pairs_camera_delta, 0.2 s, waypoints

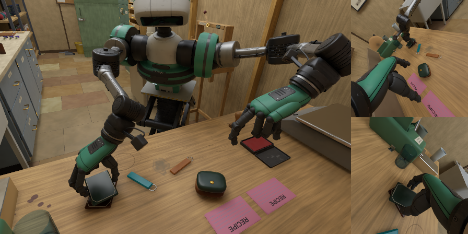R -204 179 497, -6 86 51, -83 24 -50, 61, tips 15 5 124, 23 81 126, 7 81 125, -10 43 56, -22 42 51. L 192 47 447, -5 85 52, 99 -4 15, 96, tips 15 9 124, 24 -102 126, 6 -103 126, -10 -40 66, -22 -39 59. Camera 462, 5 -85 -52

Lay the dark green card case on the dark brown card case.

R: position x=+1 y=+11 z=+7 rotation rx=-0.1 ry=+0.0 rz=-0.1 grip=-15 thumb thumb_x=+0 thumb_y=+9 thumb_z=+0 index index_x=+0 index_y=-4 index_z=+0 middle middle_x=+0 middle_y=-4 middle_z=-1 ring ring_x=+0 ring_y=+0 ring_z=+0 little little_x=+1 little_y=-1 little_z=+0 | L: position x=+0 y=-1 z=+0 thumb thumb_x=+0 thumb_y=+1 thumb_z=+0 index index_x=+0 index_y=-1 index_z=+0 middle middle_x=+0 middle_y=+0 middle_z=+0 ring ring_x=+0 ring_y=+0 ring_z=+0 little little_x=+0 little_y=+0 little_z=+0
